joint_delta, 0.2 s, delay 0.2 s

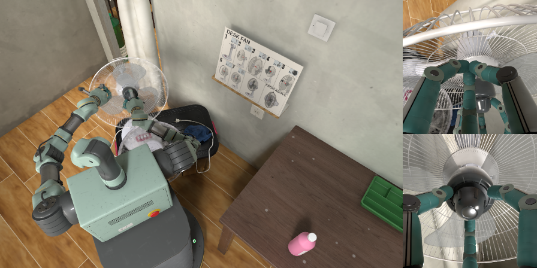R joints 27 23 -35 101 0 -68 17, 664 -211 777, 95 -10 -31, 27 79 55, 54, tips 0 -35 147, 31 18 146, -30 17 146. L joints 65 6 -70 69 40 -48 -130, 728 -101 829, 74 -47 -48, 41 -26 88, 0, tips 0 7 146, 7 -4 146, -6 -4 147. Torso joints 257. Base. Camera -398 -68 1949, 47 -26 -84, -48 -88 0

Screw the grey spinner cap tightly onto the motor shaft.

R621600279501536421158499t500500500i500500500m500500500 L500500500501501499500500t500497499i495502498m506502498 B500500500
